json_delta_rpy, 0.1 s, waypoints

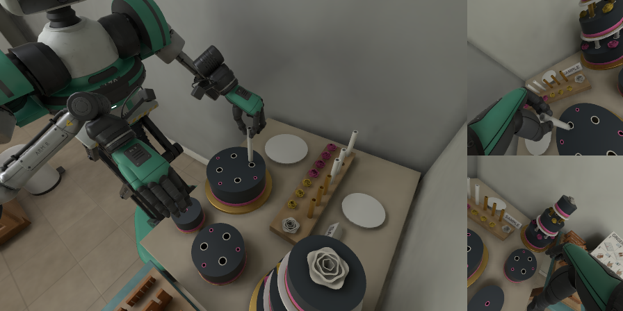R 462 -122 277, 0 0 -100, 100 0 0, 96, tips 15 -12 123, 21 106 124, 4 106 125, -13 107 122, -28 104 102. L 470 171 237, -1 0 -100, -96 -27 1, 7, tips 15 -34 124, 24 -55 126, 6 -57 125, -10 -43 56, -22 -42 51. Base. Camera 796 -237 678, -49 50 -71, 78 62 -11

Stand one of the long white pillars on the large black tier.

{"right": {"position": {"x": -0.2, "y": 0.0, "z": 0.3}}, "left": {"position": {"x": 4.3, "y": -5.7, "z": -2.4}, "rotation": {"roll": 0.5, "pitch": -0.8, "yaw": 0.0}, "grip": 0.00, "thumb": {"thumb_x": 0.4, "thumb_y": -12.0, "thumb_z": -3.9}, "index": {"index_x": -1.7, "index_y": 6.9, "index_z": -2.6}, "middle": {"middle_x": -0.1, "middle_y": 5.5, "middle_z": -2.3}, "ring": {"ring_x": -0.2, "ring_y": -0.3, "ring_z": -0.2}, "little": {"little_x": 0.4, "little_y": 0.0, "little_z": 0.0}}, "base": {"forward": 0.1, "left": 0.2, "turn_left": 0.0}}
